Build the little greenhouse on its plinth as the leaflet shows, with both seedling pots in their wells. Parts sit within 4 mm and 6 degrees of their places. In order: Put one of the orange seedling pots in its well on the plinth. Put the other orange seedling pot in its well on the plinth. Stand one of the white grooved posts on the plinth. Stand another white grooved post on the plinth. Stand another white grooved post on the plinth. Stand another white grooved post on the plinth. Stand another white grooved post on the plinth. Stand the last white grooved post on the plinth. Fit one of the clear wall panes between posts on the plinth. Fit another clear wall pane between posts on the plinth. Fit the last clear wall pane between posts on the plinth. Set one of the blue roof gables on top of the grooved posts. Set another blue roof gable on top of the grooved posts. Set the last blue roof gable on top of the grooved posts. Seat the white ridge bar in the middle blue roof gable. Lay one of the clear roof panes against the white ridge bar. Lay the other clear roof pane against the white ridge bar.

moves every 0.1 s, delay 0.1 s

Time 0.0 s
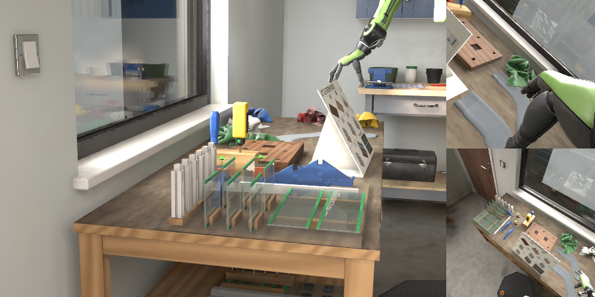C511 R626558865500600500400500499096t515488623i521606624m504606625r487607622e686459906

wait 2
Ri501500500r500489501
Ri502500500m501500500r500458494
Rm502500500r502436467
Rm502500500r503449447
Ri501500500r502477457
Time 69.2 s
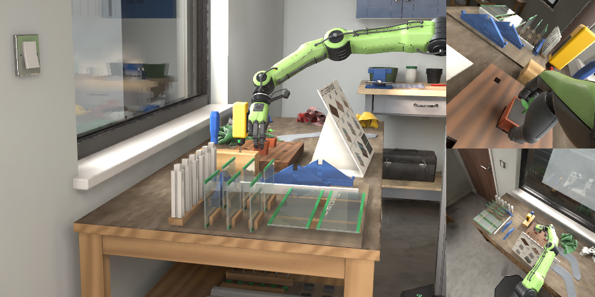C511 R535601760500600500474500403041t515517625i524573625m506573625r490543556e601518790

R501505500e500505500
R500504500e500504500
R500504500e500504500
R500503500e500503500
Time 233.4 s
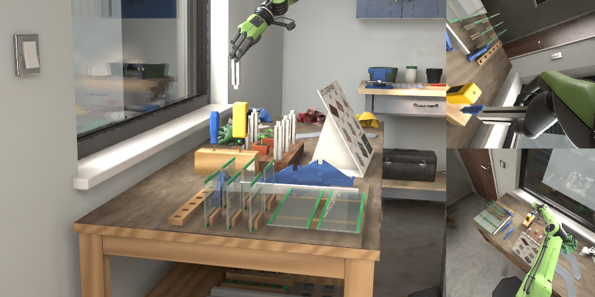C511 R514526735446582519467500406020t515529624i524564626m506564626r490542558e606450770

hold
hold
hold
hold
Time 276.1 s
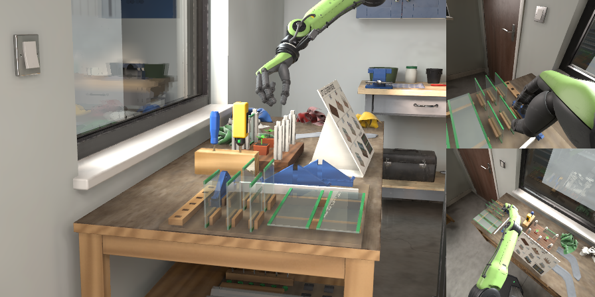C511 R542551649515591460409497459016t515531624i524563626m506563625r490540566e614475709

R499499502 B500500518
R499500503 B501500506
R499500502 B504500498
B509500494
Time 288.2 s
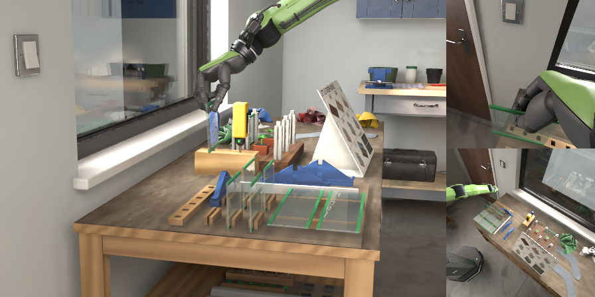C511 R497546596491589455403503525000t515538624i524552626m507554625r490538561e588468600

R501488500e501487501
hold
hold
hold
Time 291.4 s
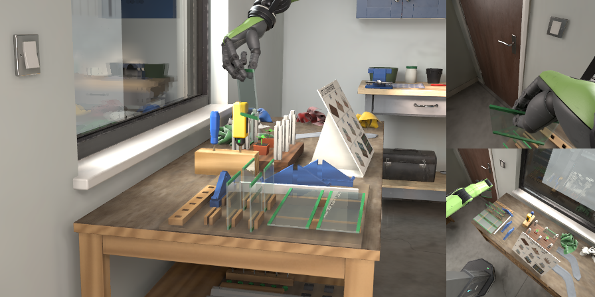C511 R518529588516588455402508481000t515538624i524552626m507554625r490538561e601461622

R500500499 B430497548
B432497546
B435497545
B439497543
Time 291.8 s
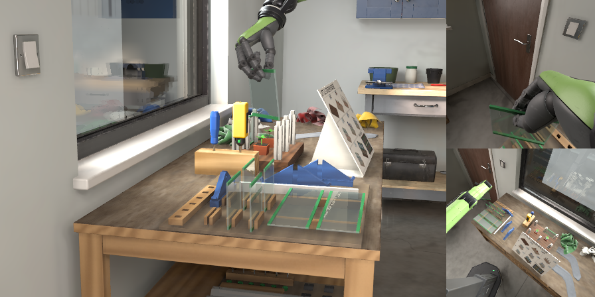C511 R528529587523588458406508466000t515538624i524552626m507554625r490538561e605461636

B444498539
R500500499 B449498534
B455498531
B461498527
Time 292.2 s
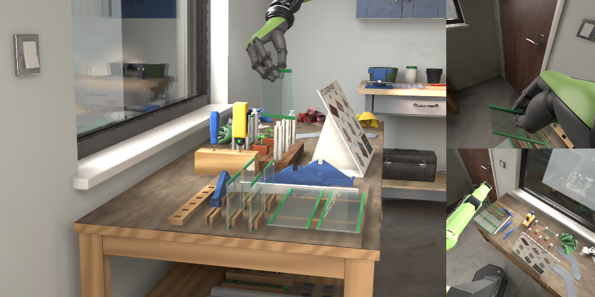C511 R534529588528588461411508455000t515538624i524552626m507554625r490538561e606461644

B468499522
R500500499 B475499516
R500500500 B482499512
B489499508
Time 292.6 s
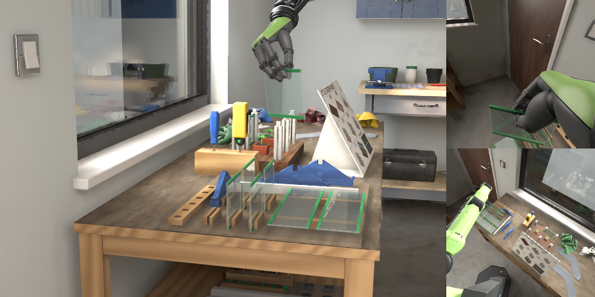C511 R537529589530588462413508451000t515538624i524552626m507554625r490538561e606461649

B496499502
B500499494
B501499485
R500499500 B500499474
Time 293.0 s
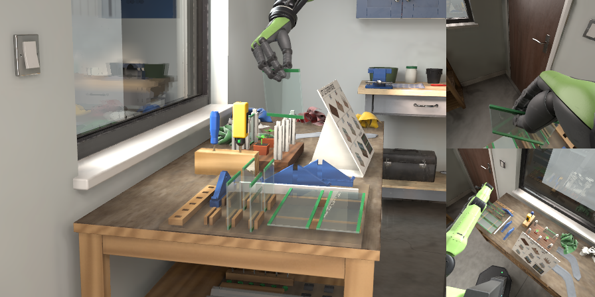C511 R535529593529588462412508453000t515538624i524552626m507554625r490538561e605461652

R499499503 B500499462
B500499451
R499499504 B500499443
B500499435
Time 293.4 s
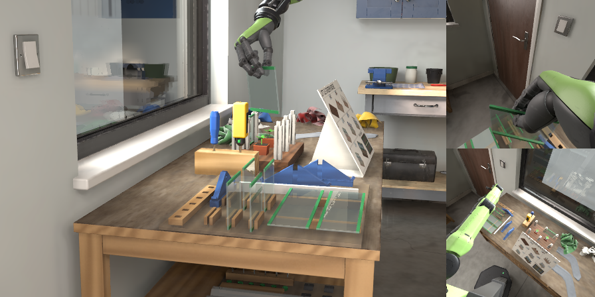C511 R523529621523588458407508465000t515538624i524552626m507554625r490538561e600461670

B500499429
B499499425
R501500501 B499499422
B499499419
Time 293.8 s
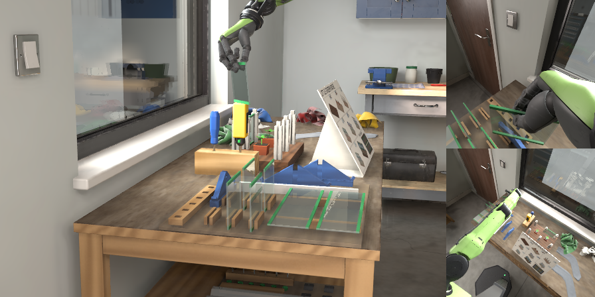C511 R512529668514588454401508487000t515538624i524552626m507554625r490538561e598461698

R501499501 B500499420
B499499422
B499499426
B499499431
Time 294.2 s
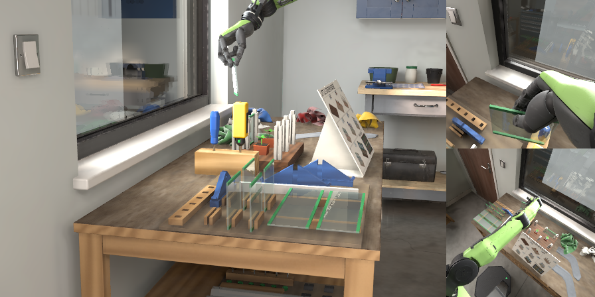C511 R512529719503588452401508510000t515538624i524552626m507554625r490538561e602462728

B499499437
B499499445
R500499498 B499499454
B499499464
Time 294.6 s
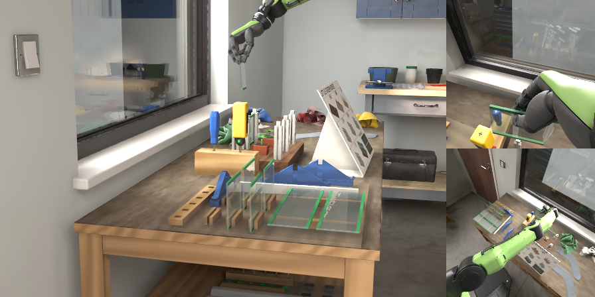C511 R519529755494588452404508527000t515538624i524552626m507554625r490538561e610462748

B499499474
R500500498 B500499484
R499500497
hold
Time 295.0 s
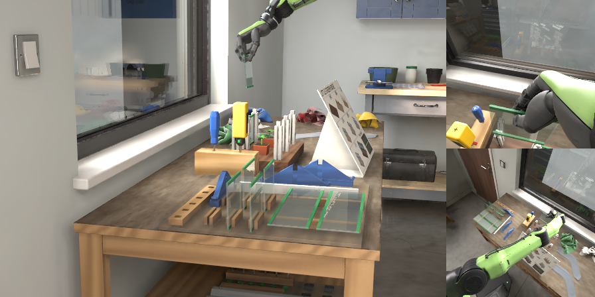C511 R523529765492588453406508532000t515538624i524552626m507554625r490538561e613461754

hold
hold
hold
R495504499503502503500 B500500500
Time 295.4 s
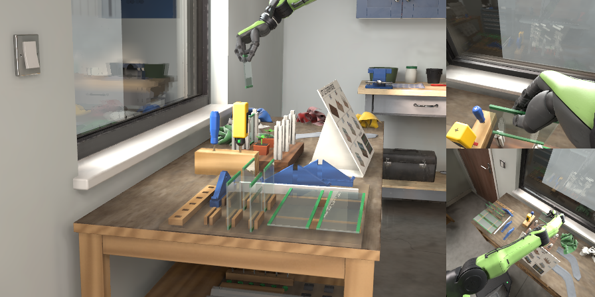C511 R522529764492588453405508532000t515538624i524552626m507554625r490538561e613461754

R490509498505503506500
R491509497505503506500
R494507498504503504500
R497503499503502503500
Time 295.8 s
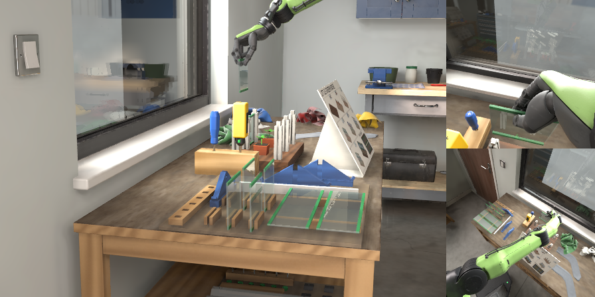C511 R518532764483590459407499536000t515538624i524552626m507554625r490538561e613461754

R499500500
R500499500500500500500
hold
hold
